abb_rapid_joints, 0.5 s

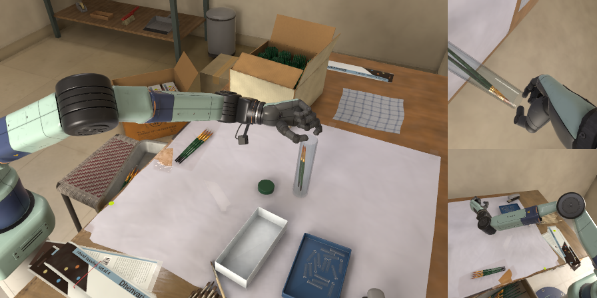R joints -107 -63 -133 71 -150 63 29, 423 -700 207, -51 -86 0, 86 -51 0, 10, tips 18 29 108, 18 65 110, 6 44 75, -10 40 66, -22 39 60. Camera -300 -812 781, 68 33 -66, 43 -90 -1
MoveAbsJ [-106.6,-62.8,-133.2,70.6,-149.7,62.9,28.6], vmax, fine, tool0;
g_MoveTo 10.4;
Set_thumb [17.6,29.1,107.6];
Set_index [17.5,65.3,109.5];
Set_middle [6.4,43.7,75.0];
Set_ring [-9.8,39.9,65.8];
Set_little [-21.6,38.9,59.6];

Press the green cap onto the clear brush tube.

g_MoveTo 96.0;
Set_thumb [14.9,-12.3,123.2];
Set_index [20.9,105.1,124.4];
Set_middle [6.6,104.6,125.9];
Set_ring [-9.9,39.8,65.8];
Set_little [-21.0,39.3,59.2];
